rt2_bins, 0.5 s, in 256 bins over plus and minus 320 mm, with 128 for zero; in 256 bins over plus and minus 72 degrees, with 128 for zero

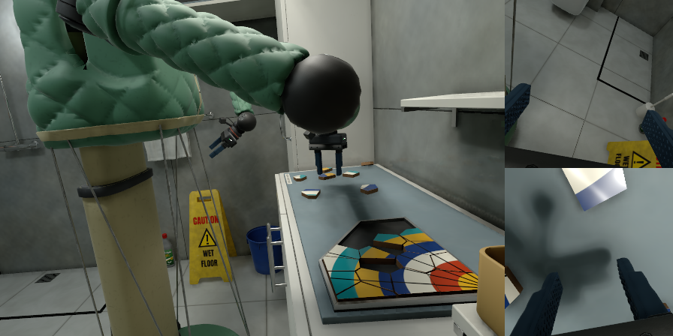R 565 101 70, 0 0 -100, -88 47 0, 55. L 64 433 122, -82 -14 -55, -29 94 20, 110. Camera 515 -878 305, -20 96 -20, 98 18 -11

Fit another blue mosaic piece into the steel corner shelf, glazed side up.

0 124 175 124 128 128 87 128 128 128 128 128 128 128 0
